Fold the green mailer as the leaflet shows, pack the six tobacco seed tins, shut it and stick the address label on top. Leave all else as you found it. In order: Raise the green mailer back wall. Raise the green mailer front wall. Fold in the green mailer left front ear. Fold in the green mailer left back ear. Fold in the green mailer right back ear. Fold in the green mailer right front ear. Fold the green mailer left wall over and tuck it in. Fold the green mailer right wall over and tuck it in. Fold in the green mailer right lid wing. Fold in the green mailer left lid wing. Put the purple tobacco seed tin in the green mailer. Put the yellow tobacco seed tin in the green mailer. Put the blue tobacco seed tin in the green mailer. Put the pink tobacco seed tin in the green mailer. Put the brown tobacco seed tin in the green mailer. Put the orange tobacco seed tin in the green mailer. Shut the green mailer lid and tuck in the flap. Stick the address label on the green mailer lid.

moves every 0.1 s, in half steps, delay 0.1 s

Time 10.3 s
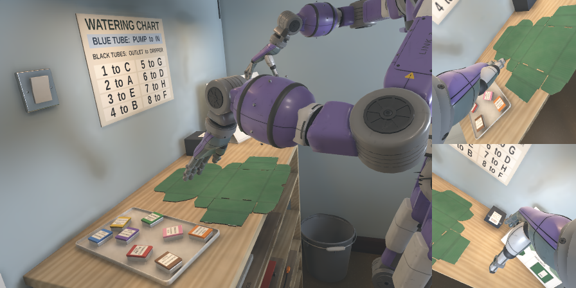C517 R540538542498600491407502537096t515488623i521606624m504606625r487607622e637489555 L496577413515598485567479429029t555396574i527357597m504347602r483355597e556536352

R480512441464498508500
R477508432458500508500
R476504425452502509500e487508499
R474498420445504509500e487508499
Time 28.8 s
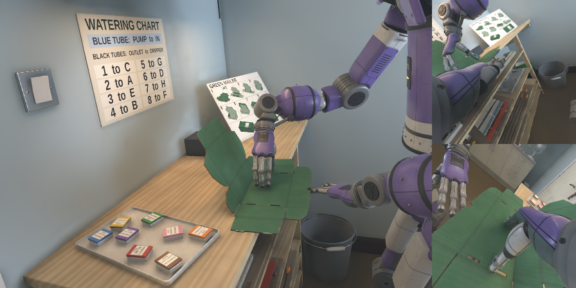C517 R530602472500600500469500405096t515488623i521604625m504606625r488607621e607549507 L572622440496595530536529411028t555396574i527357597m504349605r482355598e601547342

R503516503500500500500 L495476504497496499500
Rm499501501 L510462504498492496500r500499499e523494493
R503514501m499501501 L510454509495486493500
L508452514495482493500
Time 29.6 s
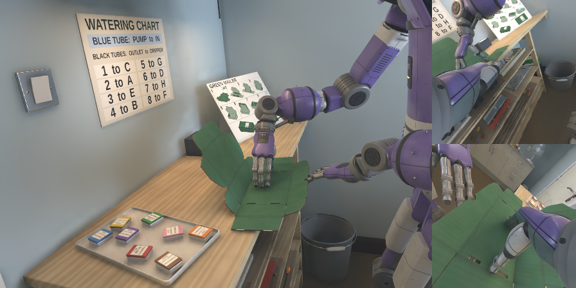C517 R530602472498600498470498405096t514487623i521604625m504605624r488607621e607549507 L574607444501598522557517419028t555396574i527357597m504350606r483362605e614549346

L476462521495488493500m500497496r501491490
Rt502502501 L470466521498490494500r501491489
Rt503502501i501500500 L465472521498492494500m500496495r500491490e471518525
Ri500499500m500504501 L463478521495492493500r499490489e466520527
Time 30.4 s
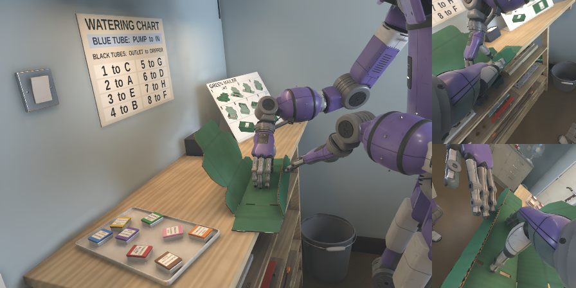C517 R530603473497600498469498405096t516489623i521605624m502607626r488607621e607549507 L564600451511598515569503428029t555396574i527357597m504348604r486353594e607556358

Rt502500500m503503500 L470510517494490491500r495493490
L486506508498496496500r495495492
L510496492502504506500m499498497r496498496
R507514497 L528492480505512511500r500506509
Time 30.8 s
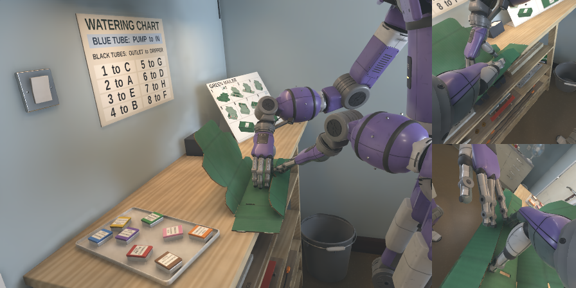C517 R530603473497600498469498405096t516488623i521606624m503607625r488607621e607549507 L561600452512598515571502430028t555396574i527357597m506349605r481346584e606557361

Rt501500500m503502500 L535496475506514510500r502508512
L534504460500516504500m498497495r502509513
L530512436489522494500m500496496r501508511
Rm503501501 L517512415481526484500r499509512
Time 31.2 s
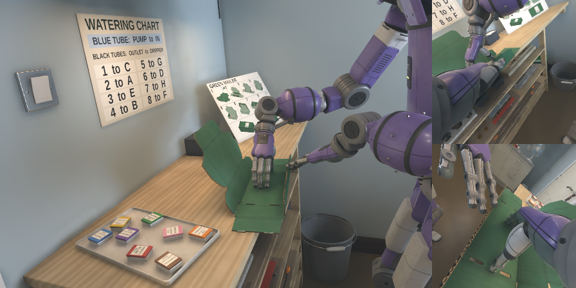C517 R530603473497600499469498405096t515488623i521606624m503608625r488607621e607549507 L568599444508599514561506421029t555396574i527357597m504349605r487348588e607551349

Rt501500500 L501510402475524482500m500497496r497510513
Rm503500501 L486502398472520483500m500499498r497507508
L475492396473518487500m500501500r497502502
Rm502499501 L467486397472516490500r499498498
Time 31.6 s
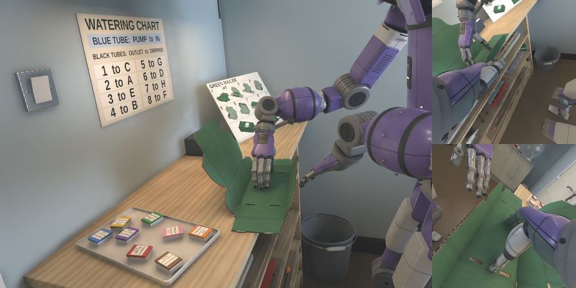C517 R530603473498600498469498405096t516488623i521606624m504609625r488607621e607549507 L566599420519598492546484413030t555396574i527357597m504347602r482358600e593539334

Rm502498501 L463486398473516492500r500497497
L459484400473516492500
Rt500501500m502497501 L455482400473516492500
L465484424480514493500
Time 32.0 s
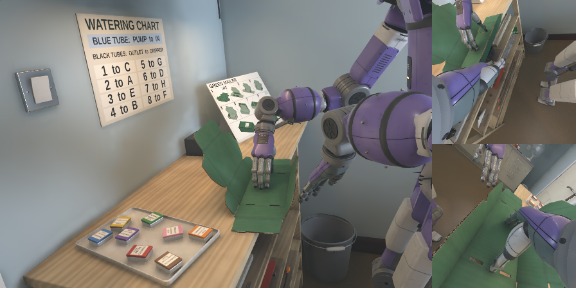C517 R530603473498600499469498405096t516488623i521606624m504608625r488607621e607549507 L559596400522594473536467413029t555396574i527357597m504347602r483355598e580524324

Rt500502500 L482492462
Rm502496501
Rt500503501m502496502 L500500500497500499500
Rt500503501
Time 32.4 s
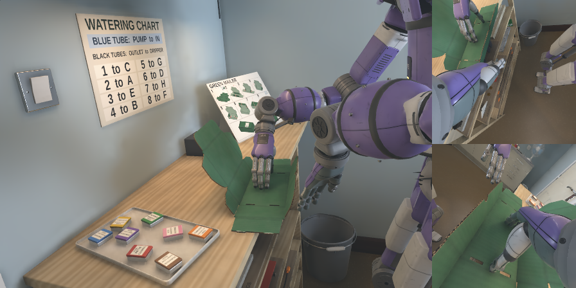C517 R530603473498600499469498405096t515488622i521606624m504609625r488607621e607549507 L557595395523592468532462413029t555396574i527357597m504347602r483355598e578520323

Rt500504501m502495502
Rm501495502
L496500502
Rm501494501 L467502514500496500500
L429502527500492500500
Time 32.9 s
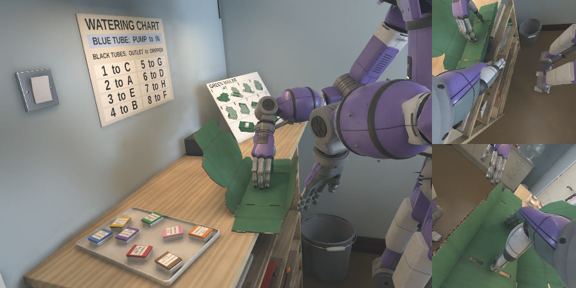C517 R530603472498600498469498405096t515490623i521606624m504608625r488607621e607549507 L556595396523592468532462414029t555396574i527357597m504347602r483355598e577522324

Rt501502500 L411502536
Rm502493502 L411500542r499499499
L443500551m500499500r499500499
L478500563
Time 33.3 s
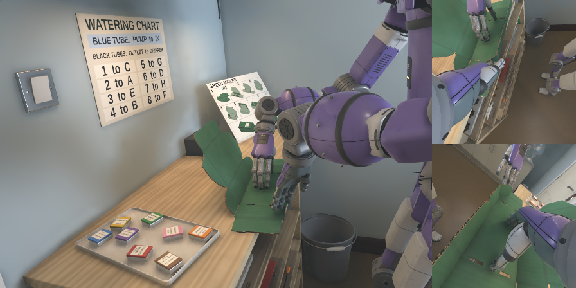C517 R530603472498600499469498405096t516490623i521606624m504608625r488607621e607549507 L538595403524592468535461415028t555396574i527357598m505348603r482354597e570532336

Rt500502501m502493502 L511500569
Rm502493502 L527500567
Rt500503501 L513500523i502498498
Rt500502500m502493502 L483500464
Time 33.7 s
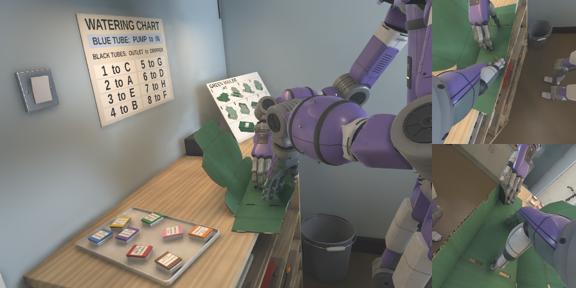C517 R530603472498600499469498405096t516491623i521606624m504607625r488607621e607549507 L540595417524592469535462415030t555396574i526357597m504346602r482355597e568539344

Rt500501500m502492502 L464502422500502500500
L460502413500506500500
Rt500502500 L450500430501516502500i500501501
Rm502492502 L439500456500528504500
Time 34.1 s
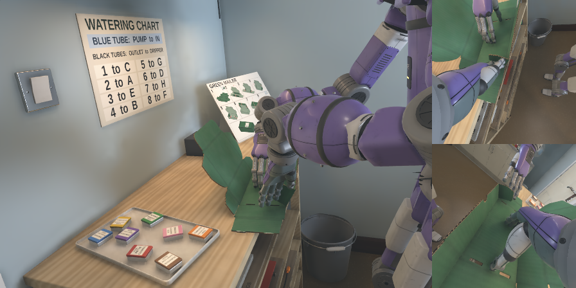C517 R530603472498600498469498405096t516490623i521606624m504607625r488607621e607549507 L533595401523592468532462413030t555396574i527356596m504346602r482355597e568530334

Rt500502500 L430502477498536505500
L429502484496538506500
L428500488499538507500
L427500491499538507500
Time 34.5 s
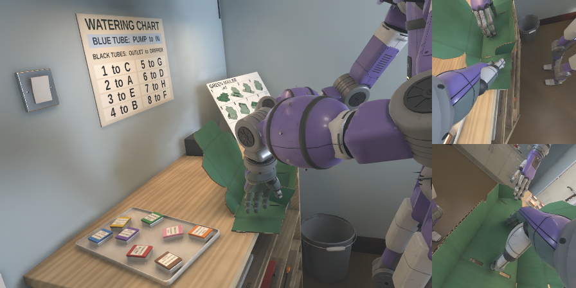C517 R530603472498600498469498405096t516491623i521606624m504607625r488607621e607549507 L518595396510592463511462408030t555396574i527357597m504346602r482355597e561529339

L425500496498538505500
Rm502491501 L424500499496538506500
L422500504497536508500
L419500509499534507500
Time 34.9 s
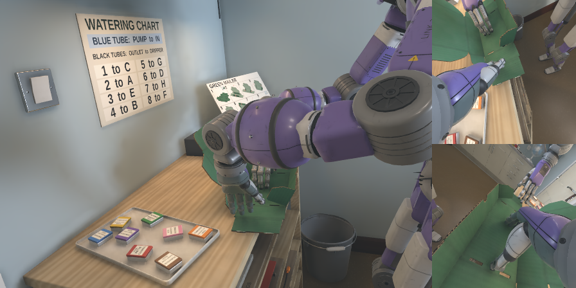C517 R530603472498600499469498405096t516491622i521606624m504607625r488607621e607549507 L499595395494592461484460410030t555396574i527357597m504346602r482355597e552530349

L413500520499534507500
Rm502491502 L407500536499530507500
L427500560498528505500
L458498584500530504500
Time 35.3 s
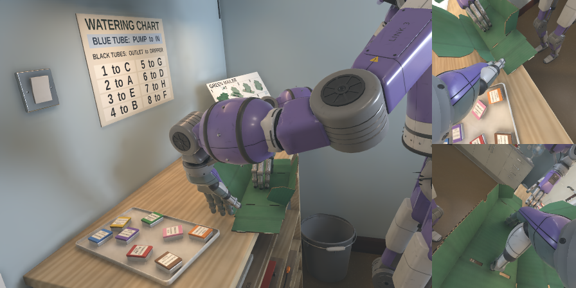C517 R530603472498600499469498405096t516491622i521606624m504607625r488607621e607549507 L481595403482591463466459416030t555396574i527357597m504346602r482355597e541528367

L511500560501526502500
L559504517502518495500
L589506490502510488500
L597504493501508487500
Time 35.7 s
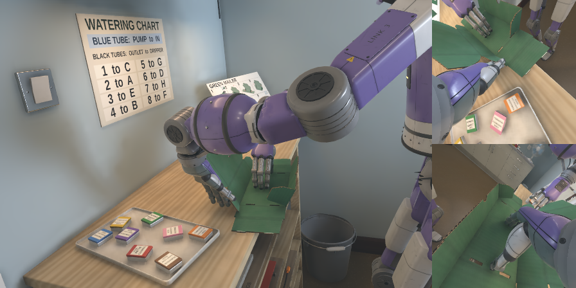C517 R530603472498600499469498405096t516491622i521606624m504607625r488607621e607549507 L488596410479592466454460421030t555396574i526357597m504346602r482355597e543530366

Rm501490502 L577502519
L555502545498502496500m500499499
Rm501491503 L528500564m501499498
L513500568m500499499r500499499
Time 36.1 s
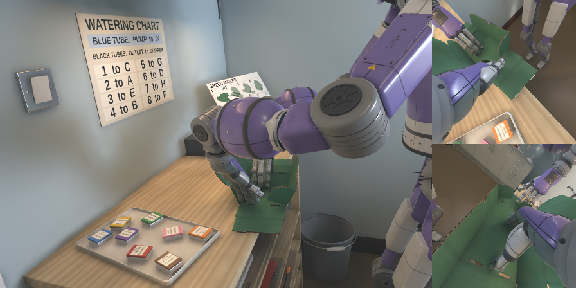C517 R530603472498600498469498405096t516491622i521606624m504604625r488607621e607549507 L502596415482592466450462422030t555396574i527357597m504346602r483359601e547534364

L501500523r499498499
Rt500499501m500494502 L496500463r499499500
Rt499498500 L496498422502488499500m500499499r499498499
Rt500499500 L505500416502476499500r499499498
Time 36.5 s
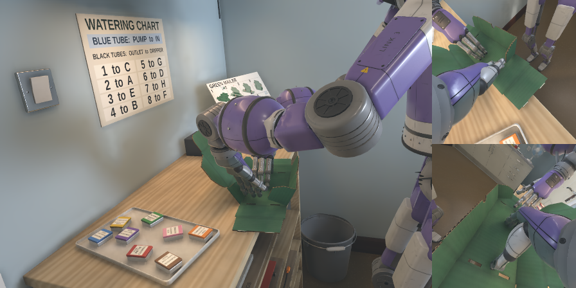C517 R530602472498600498469497405096t516492623i521606624m505604626r488607621e607549507 L503596415482593467450462422030t555396574i527357597m504346601r483356598e548533361

Rm500495501 L518506422508472499500
Rt500501500m500496501 L530516425518476497500r500500499
Rt500501500m500496501 L536522429524480497500r500501500
Rm500496501 L539524430527482498500r500501500
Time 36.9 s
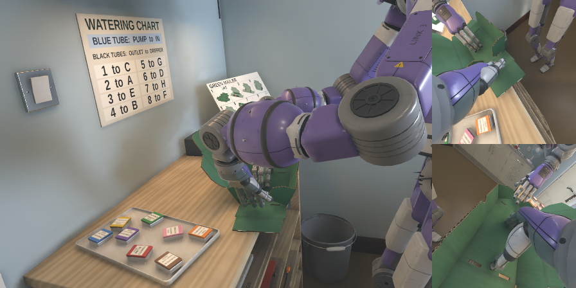C517 R530603472498600498470497405096t515491623i521606624m504604626r488607621e607549507 L508598399490596473465471411030t555396574i527357597m504345600r483357601e558531343

Rm500497501 L541524436530482499500r500497496
L542524438530482499500
Rm500497501 L527516459519488499500
Rt500501501m500498501 L510508481
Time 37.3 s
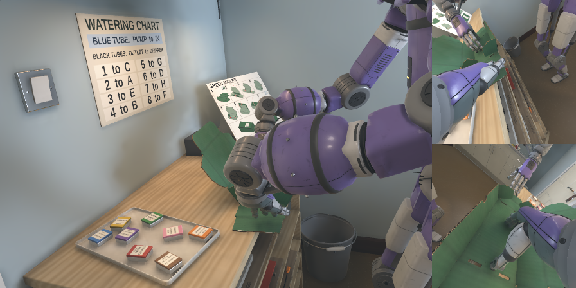C517 R530603472498600498470498405096t515492623i521606624m504605626r488607621e607549507 L517602386493599492478490403030t555396574i527357597m504345600r483358602e570526331

L499502498
hold
Rt501500499
Rm501499501 L501504493504502500500
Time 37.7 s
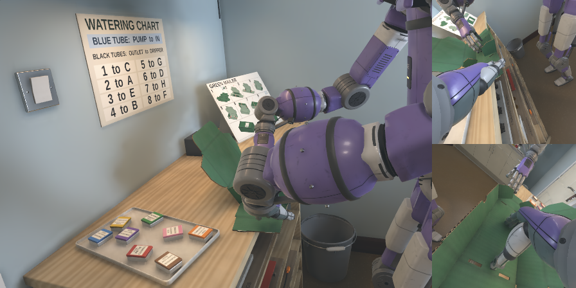C517 R530603472498600499470498405096t515492624i521606624m504605625r488607621e607549507 L517603385493600493478491403030t555396574i527357597m504345600r483358601e570526331

L505514474517506504500
L507526454527508508500
Rm500499501 L509536447532510511500
L508544449532510511500
